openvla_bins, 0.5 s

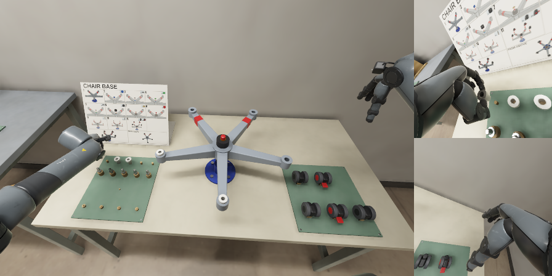R 490 -96 566, 1 70 72, 41 -66 63, 96, tips 17 -13 122, 29 106 123, 6 107 125, -18 107 121. L -472 64 825, 0 69 73, 47 64 -61, 9, tips 16 -28 108, 25 -62 109, 6 -44 67, -13 -40 59. Base. Head -10 46. Camera 711, 0 -70 -72

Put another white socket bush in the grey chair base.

128 128 128 128 128 128 255 128 128 128 128 128 128 128 128 128 128 128 128 128 66 64 128 128 128 0 128 128 128 128 128 128 128 127 126 128 127 127 128 128 128 128 128
